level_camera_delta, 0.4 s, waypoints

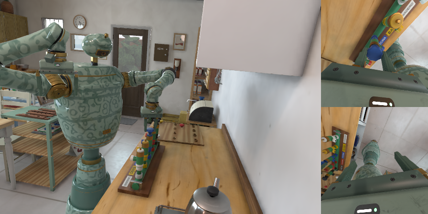R -382 177 759, 0 100 0, -90 0 -43, 110. L -23 395 998, 0 100 0, -98 0 -21, 41. Base. Camera 619, 2 26 97, 100 -8 0

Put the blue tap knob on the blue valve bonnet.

R500500500 L500524500500500500490 B500500500
